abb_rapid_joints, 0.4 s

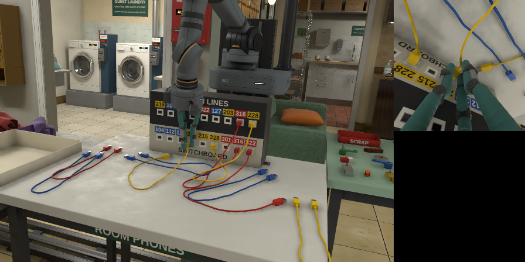R joints -17 38 43 127 -26 25 96, 421 -74 63, -22 -5 -97, 95 -25 -20, 18. Torso joints 853. Base. Camera 1434 292 396, -92 -30 -26, -32 94 5
MoveAbsJ [-17.1,38.3,43.4,127.3,-26.2,24.8,96.1], vmax, fine, tool0;
g_MoveTo 17.9;
Set_torso [853.3];
Set_base [0.0,0.0,0.0];

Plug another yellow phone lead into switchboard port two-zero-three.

MoveAbsJ [-17.0,38.4,43.0,127.8,-26.7,25.3,96.0], vmax, fine, tool0;
g_MoveTo 9.5;
